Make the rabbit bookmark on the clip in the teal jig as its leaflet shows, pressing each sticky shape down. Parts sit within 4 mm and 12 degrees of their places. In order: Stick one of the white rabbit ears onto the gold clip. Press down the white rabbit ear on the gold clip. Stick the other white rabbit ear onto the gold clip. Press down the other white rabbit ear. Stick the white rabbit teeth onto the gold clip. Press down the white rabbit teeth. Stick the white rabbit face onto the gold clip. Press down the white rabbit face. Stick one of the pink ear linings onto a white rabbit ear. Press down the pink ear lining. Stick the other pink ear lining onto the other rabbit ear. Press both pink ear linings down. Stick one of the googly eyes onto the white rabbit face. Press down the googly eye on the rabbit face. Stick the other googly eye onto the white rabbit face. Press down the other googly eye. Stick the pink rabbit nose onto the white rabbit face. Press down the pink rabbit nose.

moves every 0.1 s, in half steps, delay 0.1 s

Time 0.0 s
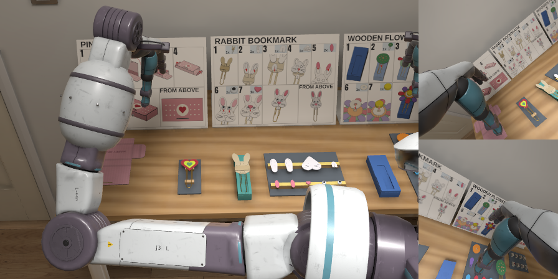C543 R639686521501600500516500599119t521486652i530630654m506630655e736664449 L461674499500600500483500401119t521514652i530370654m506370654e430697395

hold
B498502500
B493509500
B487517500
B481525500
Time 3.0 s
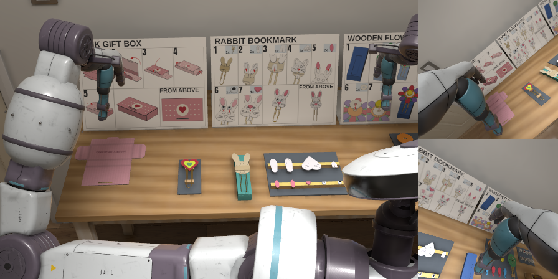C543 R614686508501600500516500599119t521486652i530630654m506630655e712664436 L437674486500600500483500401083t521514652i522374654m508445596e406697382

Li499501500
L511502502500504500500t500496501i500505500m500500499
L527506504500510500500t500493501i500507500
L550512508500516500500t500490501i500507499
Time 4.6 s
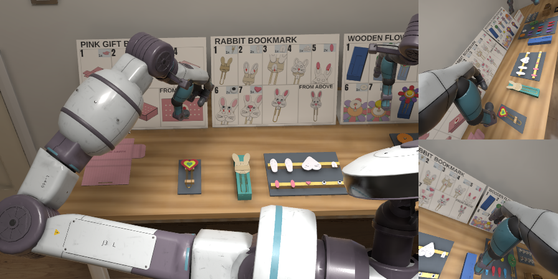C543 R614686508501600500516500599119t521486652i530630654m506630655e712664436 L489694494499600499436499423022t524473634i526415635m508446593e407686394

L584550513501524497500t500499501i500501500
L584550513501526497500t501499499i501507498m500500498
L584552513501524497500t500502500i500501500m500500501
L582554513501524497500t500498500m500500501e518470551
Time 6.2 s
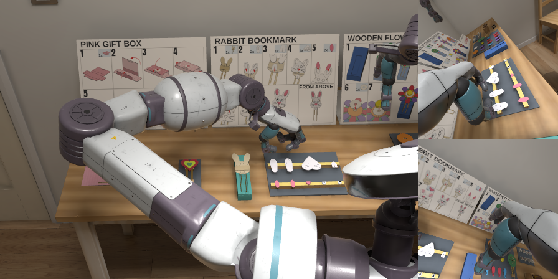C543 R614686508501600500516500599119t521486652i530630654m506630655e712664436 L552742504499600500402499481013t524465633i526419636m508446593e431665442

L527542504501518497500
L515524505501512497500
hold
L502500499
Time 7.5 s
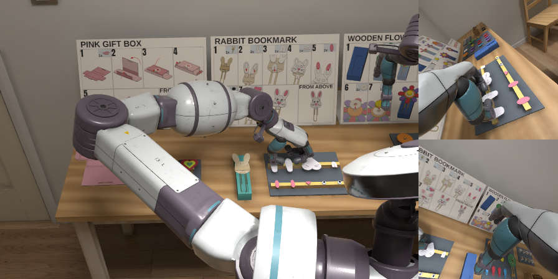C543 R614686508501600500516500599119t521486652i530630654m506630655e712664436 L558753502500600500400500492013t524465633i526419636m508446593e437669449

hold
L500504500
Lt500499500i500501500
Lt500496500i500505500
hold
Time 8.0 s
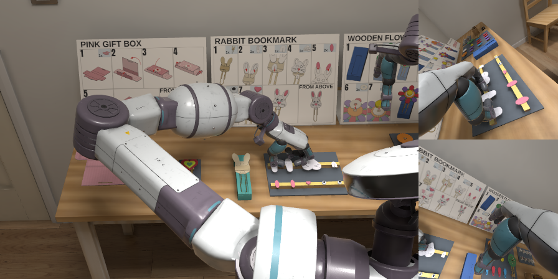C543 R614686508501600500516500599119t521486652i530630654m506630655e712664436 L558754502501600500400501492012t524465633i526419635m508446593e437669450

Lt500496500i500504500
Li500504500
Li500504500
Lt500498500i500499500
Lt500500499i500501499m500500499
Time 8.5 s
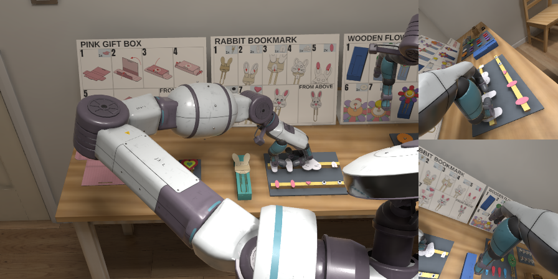C543 R614686508501600500516500599119t521486652i530630654m506630655e712664436 L558754502501600500400501492006t524461633i526424635m508446593e437669450

Lt500498499i500502499m500500496
Lt500499499
Lt500498499i500504499m500500496
Lm500500496
Lm500500496
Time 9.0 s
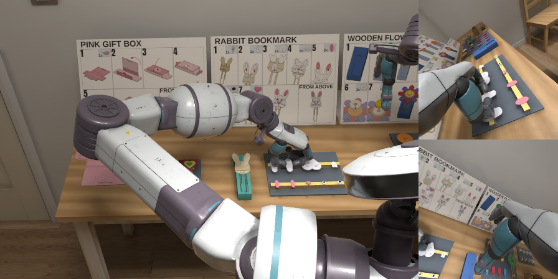C543 R615686508501600500516500599119t521486652i530630654m506630655e712664436 L558754502501600500400501492006t524461633i527424635m509446588e437669450

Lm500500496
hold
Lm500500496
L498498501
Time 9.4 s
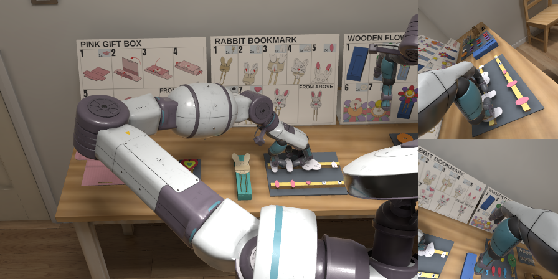C543 R614686508501600500516500599119t521486652i530630654m506630655e712664436 L558754502501600500400501492006t524461633i527424635m509446584e437669450

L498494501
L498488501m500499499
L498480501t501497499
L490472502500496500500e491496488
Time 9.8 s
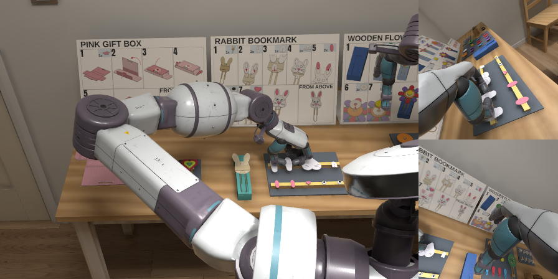C543 R614686508501600500516500599119t521486652i530630654m506630655e712664436 L558753502501600500400501492006t524462633i527425635m509445581e437669449

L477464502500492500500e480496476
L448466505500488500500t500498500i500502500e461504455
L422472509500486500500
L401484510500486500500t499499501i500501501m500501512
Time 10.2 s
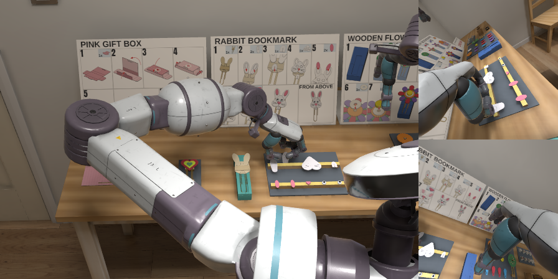C543 R615686508500600500516500599119t521486652i530630654m506630655e712664436 L551746503500600500401500486002t525458632i527428634m509445581e433668444

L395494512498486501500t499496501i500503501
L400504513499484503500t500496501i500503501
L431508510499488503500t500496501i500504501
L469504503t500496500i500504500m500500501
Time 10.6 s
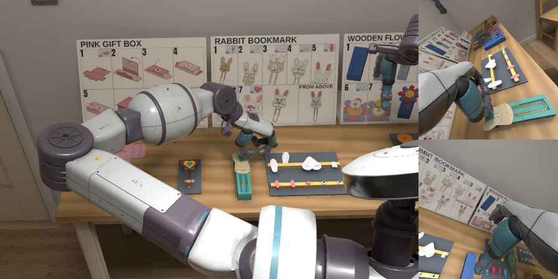C543 R614686508501600500516500599119t521486652i530630654m506630655e712664436 L531745505500600500403500476000t524455633i527431635m509446592e422672430

Lt500496500
Lt500496500i500502500
L510500505500504500500t500503500i499495500
L528502511500510500500t500507500i499491500
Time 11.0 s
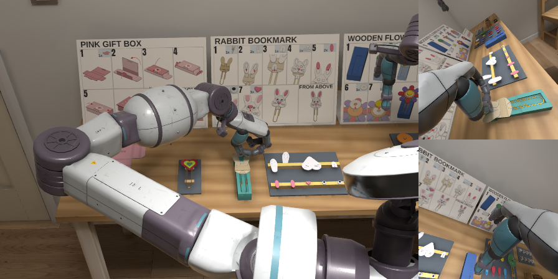C543 R615686508501600500516500599119t521486652i530630654m506630655e712664436 L529745505500600500403500475000t524451634i527433636m509446593e420673427

L552502518500518500500t500511500i499489500
L580504529500526500500t500511500i499489500
L595508536500530500500t500508500
L600514536500532500500
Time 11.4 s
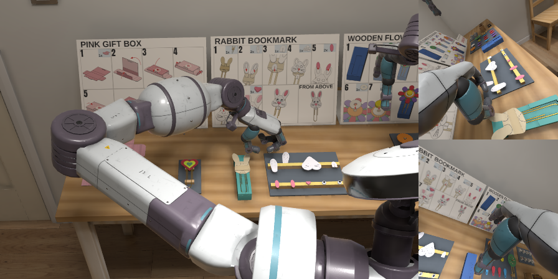C543 R614686508501600500516500599119t521486652i530630654m506630655e712664436 L541746510500600500401500489009t524463634i526420636m509446593e427670438

L587520531500530500500
L564522522502526499500
L537522512502518499500
L515512505
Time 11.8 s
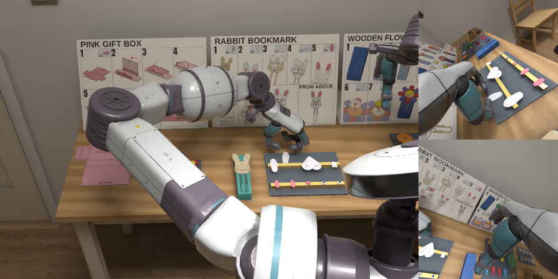C543 R615686508501600500516500599119t521486652i530630654m506630655e712664436 L557750515500600500400500509013t524465634i526418636m509446593e443668455

hold
hold
hold
hold
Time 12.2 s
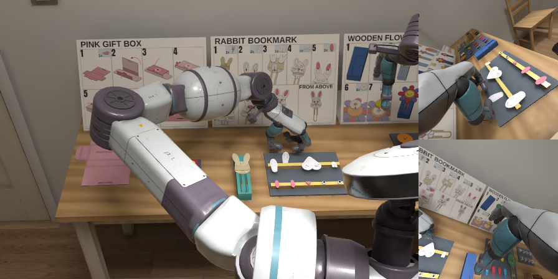C543 R614686508501600500516500599119t521486652i530630654m506630655e712664436 L558751516500600500401500511013t524465634i526418636m509446593e445669457

L500506496
L499514492e496512500
L498522490
L498524490
L500522494
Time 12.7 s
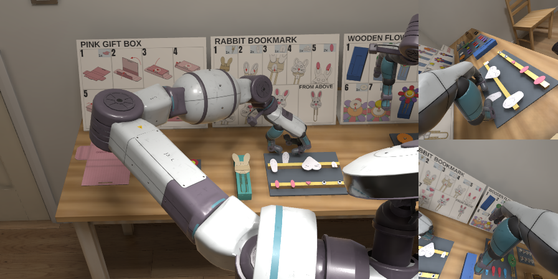C543 R614686508501600500516500599119t521486652i530630654m506630655e712664436 L558753514500600500401500511013t524465634i526418636m509446593e444671457

L500518496
L499514498
L499510498
L498506501
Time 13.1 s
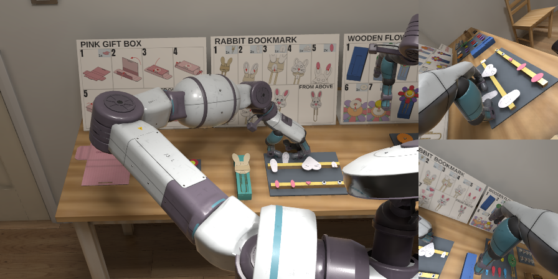C543 R614686508501600500516500599119t521486652i530630654m506630655e712664436 L558757513500600500401500511013t524465634i526418635m509446593e444672457

Lt500498500i500502500
Lt500495500i500505501
hold
Li500504501
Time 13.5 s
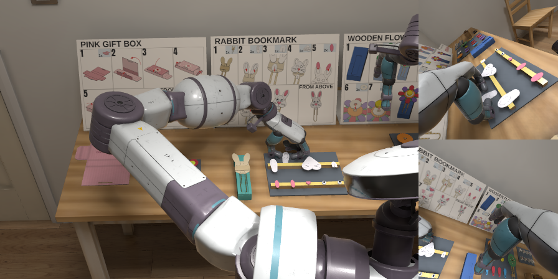C543 R614686508501600500516500599119t521486652i530630654m506630655e712664436 L558757513500600500401500511008t524462634i526421635m509446593e444672457

Li500505501
hold
Lt500501499i500501500
Lt500498498i500501499m500500498
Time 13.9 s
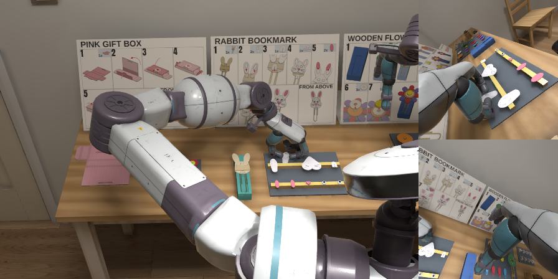C543 R615686508501600500516500599119t521486652i530630654m506630655e712664436 L558757513500600500401500511006t524462634i526425636m509446593e444672457

Lt501497498m500501496
Lt501496498i501503499
Lt501496499m500500496
Lm500500496
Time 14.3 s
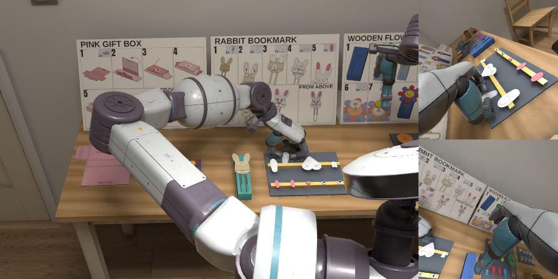C543 R614686508501600500516500599119t521486652i530630654m506630655e712664436 L558757513500600500401500511005t524461633i527425635m509447589e444672457

Lm500500496
Lm500500496
L500502500
L500500500m500499497
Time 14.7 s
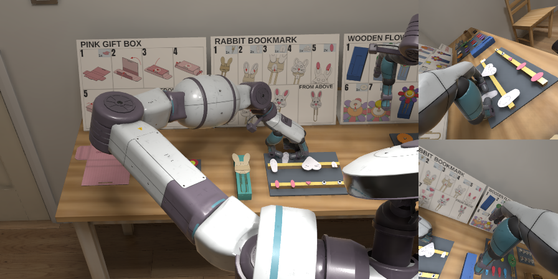C543 R614686508501600500516500599119t521486652i530630654m506630655e712664436 L558757513500600500401500511005t524461633i527425635m509446584e444672457

L500498500
L500494500
L500488500
L497482499
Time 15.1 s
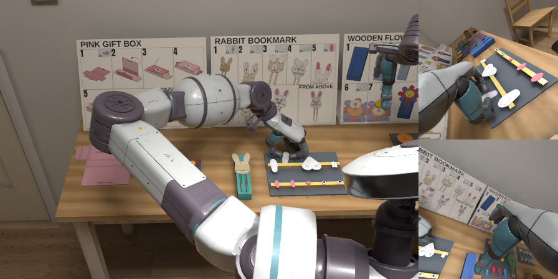C543 R614686508501600500516500599119t521486652i530630654m506630655e712664436 L558757513500600500401500511006t524461633i527425635m509445582e444672457

L490472497500494500500
L477462496500486500500
L450458493500480500500
L425462488500476500500
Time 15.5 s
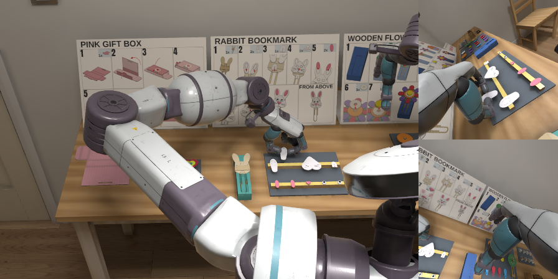C543 R615686508501600500516500599119t521486652i530630654m506630655e712664436 L555751513500600500400500505006t524461633i527425635m509445581e441670454

L404472485498472501500
L397482484498472501500
L400492485500472500500
L409500486500474500500
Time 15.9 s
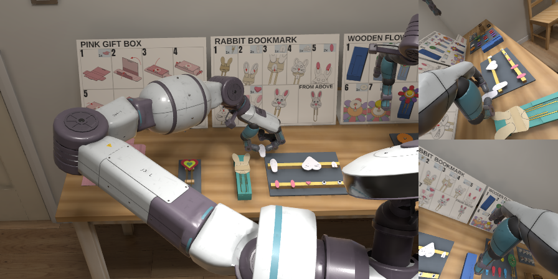C543 R614686508501600500516500599119t521486652i530630654m506630655e712664436 L535745510500600500401500486006t524461633i527425635m509445581e428669439

L427506489498478501500
L448508492498482501500
L471508496
L487506499
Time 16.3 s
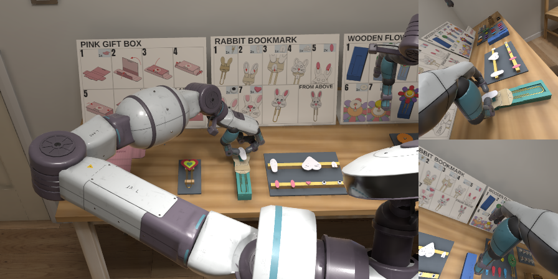C543 R614686508501600500516500599119t521486652i530630654m506630655e712664436 L522746508501600500404500471006t524461633i527425635m509445581e419673424

L496502500501500502500
hold
L500500500
Le501506502
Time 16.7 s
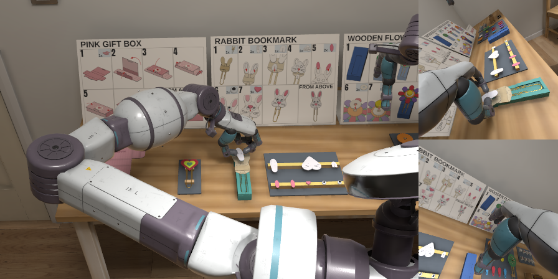C543 R614686508501600500516500599119t521486652i530630654m506630655e712664436 L521747508500600500404500470006t524461633i527425635m509445581e418674423

hold
hold
hold
hold
L494508500
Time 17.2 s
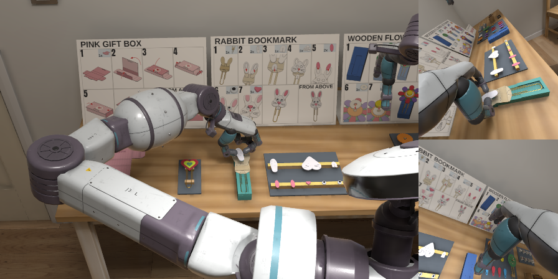C543 R614686508501600500516500599119t521486652i530630654m506630655e712664436 L521747508500600500404500470006t524461633i527425635m509445581e418675423

L488514502
L486520503500498500500
L490520502
L496518500500498500500
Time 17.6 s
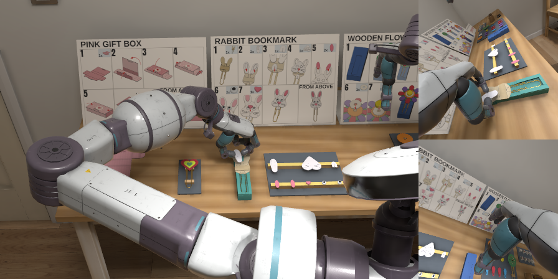C543 R614686508501600500516500599119t521486652i530630654m506630655e712664436 L519749508500600500405500470006t524461633i527425635m509445581e417675422

L498512501t500497499i500503499m500499499
L500506500t500499500i500501500m500500499
Lt500501500i500499500m500501500
Lm500501501
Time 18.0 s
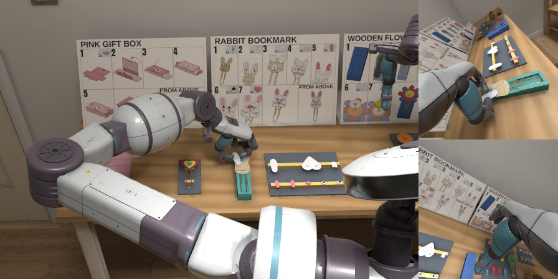C543 R614686508501600500516500599119t521486652i530630654m506630655e712664436 L518752508500600500405500469006t524461634i527425635m509445581e417676422

Lt500502500i500498500
Lt500503500i499496500m500500505
Lt500502500m500500508
Lm500500508
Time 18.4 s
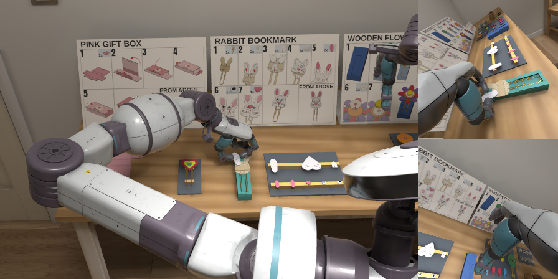C543 R614686508501600500516500599119t521486652i530630654m506630655e712664436 L518752508500600500405500469008t524463633i527422635m509446583e417676422

Lm500500506
L500494500
L498490501m500499502
L490490495
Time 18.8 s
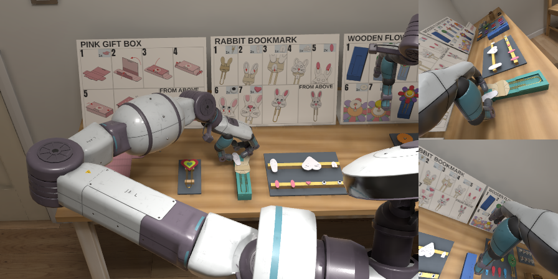C543 R614686508501600500516500599119t521486652i530630654m506630655e712664436 L518752508500600500405500469011t524464633i526420635m509446592e417676422

L479496491
L479500491
L485504495
L495508498
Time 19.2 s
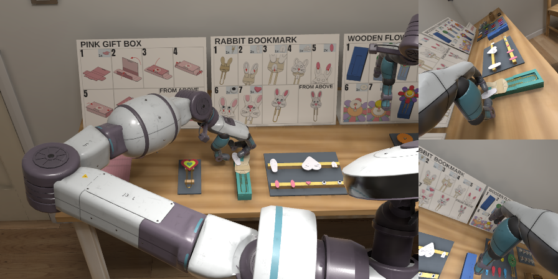C543 R614686508501600500516500599119t521486652i530630654m506630655e712664436 L515750507500600500405500469011t524464633i526420635m509445593e416677419

L497512499
L500508500
hold
hold
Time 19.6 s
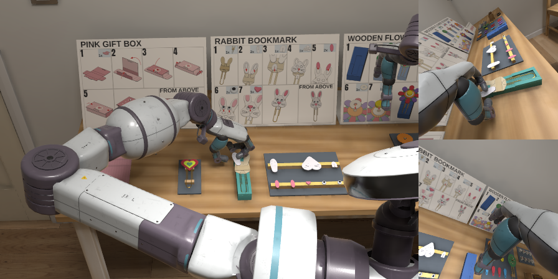C543 R615686508501600500516500599119t521486652i530630654m506630655e712664436 L515752507500600500405500469011t524464633i526421635m509445593e415677418

Li500499501
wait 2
L506490500500504500500t500501500i499497501
L519476499500508500500i499496501
L544466498500512500500
L569468497498514501500i500500499
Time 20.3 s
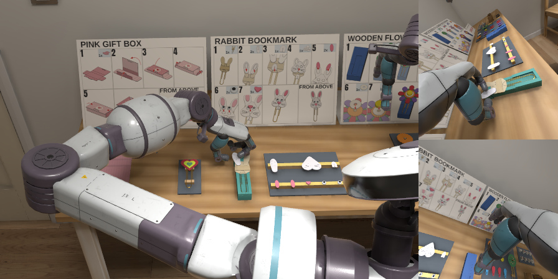C543 R614686508501600500516500599119t521486652i530630654m506630655e712664436 L516750507500600500404500472013t524465633i526418636m509445593e416677419

L590482495498516501500i500501500e535476564
L598496494500516500500i500501500
L593510492500516500500
L583514494500516500500
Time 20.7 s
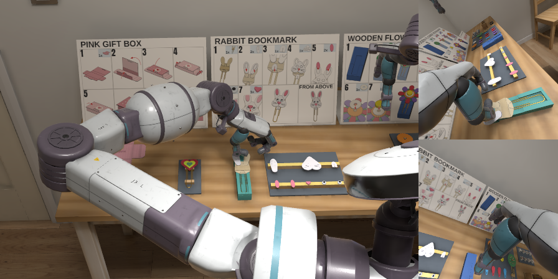C543 R615686508501600500516500599119t521486652i530630654m506630655e712664436 L532746506499600500402499482013t524465633i526418635m509445593e423672431

L562518495500514500500
L542520497501512497500
L518514497
hold
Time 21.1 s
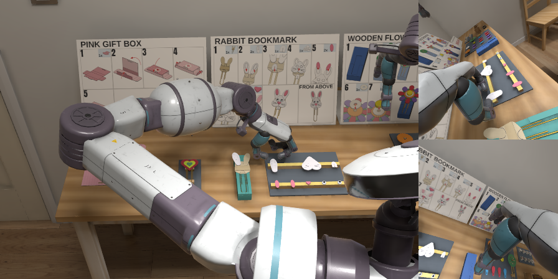C543 R615686508501600500516500599119t521486652i530630654m506630655e712664436 L546749505499600500400499492013t524465633i526418635m509445593e431669442

hold
hold
hold
L500506496
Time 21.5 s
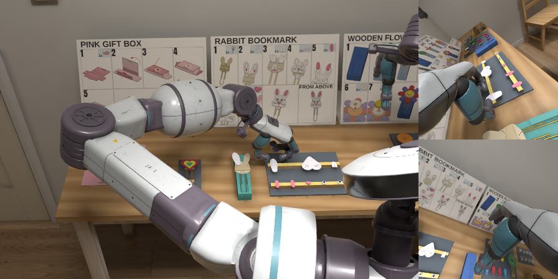C543 R614686508501600500516500599119t521486652i530630654m506630655e712664436 L547750504500600500400500493013t524465633i526418635m509445593e431669442

L500514489
L499518487
L498518490
L498516494
